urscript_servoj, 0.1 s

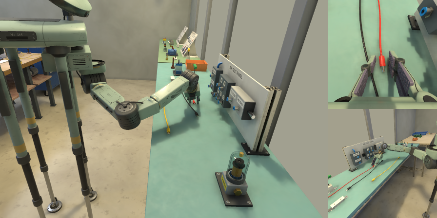R joints 78 82 -74 103 -77 69 -44, 777 -121 25, 46 49 -74, 86 -46 22, 33. Torso joints 573. Base. Camera 189 -1082 503, 34 83 -44, 93 -36 5
servoj([1.3597, 1.4359, -1.2898, 1.7904, -1.3484, 1.2017, -0.7729])
rq_move(185)
set_torso([0.573])
set_base([0.000, 0.000, 0.0000])

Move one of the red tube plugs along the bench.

servoj([1.3603, 1.4332, -1.2924, 1.7911, -1.3513, 1.2001, -0.7740])
rq_move(255)
